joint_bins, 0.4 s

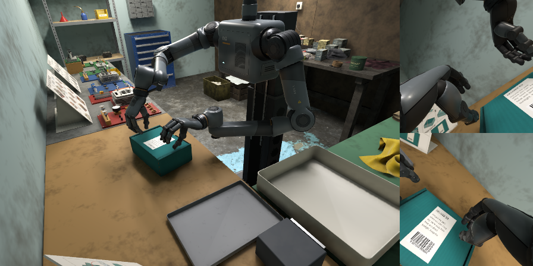R joints 59 42 -66 101 51 -69 57, 593 -15 138, -19 2 -98, 94 29 -18, 16, tips 17 33 124, 25 66 126, 6 65 126, -14 62 121. L joints -6 29 -37 109 -73 -47 94, 547 151 142, 78 11 -62, -61 -8 -79, 50, tips 17 -5 123, 26 -72 124, 6 -72 124, -15 -72 121. Torso joints 692. Base. Camera 797 857 597, -42 -76 -50, -86 50 -5

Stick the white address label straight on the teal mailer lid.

123 153 139 144 141 128 115 68 128 124 129 129 132 129 128 131 128 127 132 128 117 142 142 149 143 134 118 105 128 125 128 128 130 128 128 127 127 128 126 128 128 128 128 128
